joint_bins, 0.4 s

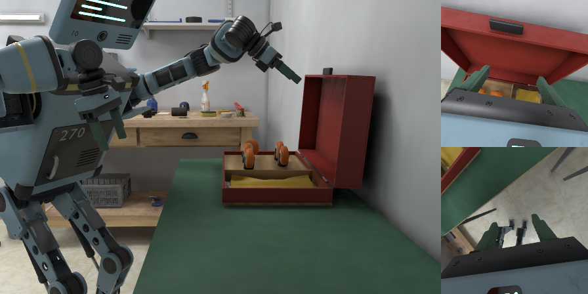R joints 130 56 -78 126 -78 87 -119, 429 -191 990, 14 23 -96, 19 -96 -20, 70. L joints 144 23 -94 66 57 -89 66, 739 259 1141, 65 44 -62, 49 -86 -10, 100. Torso joints 345. Base. Camera 1097 -853 1150, -47 86 -19, 88 48 0

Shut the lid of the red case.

137 172 135 135 149 171 116 163 139 146 129 126 118 157 119 232 128 128 128 128
